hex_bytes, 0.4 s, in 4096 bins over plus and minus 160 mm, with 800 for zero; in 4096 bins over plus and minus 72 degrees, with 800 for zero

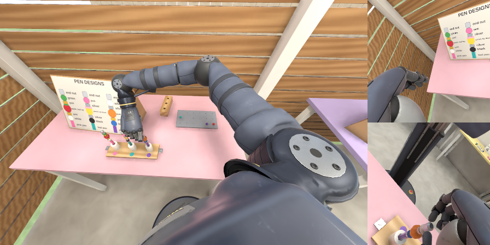R -186 463 291, -1 100 -1, 25 -1 -97, 8, tips 17 30 107, 18 64 108, 6 44 74, -10 40 66, -21 39 59. L -514 179 53, 0 100 0, 56 0 -83, 96, tips 15 12 123, 21 -106 124, 4 -106 125, -13 -107 122, -28 -104 102. Base. Head -34 52. Camera 620, 0 79 62, 100 0 0

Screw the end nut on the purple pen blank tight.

7FA8137F87FC80163DE89800800800800800800800800800800800800800800800800800800800800800000800800800800800800800800800800800800800800800800800800800800
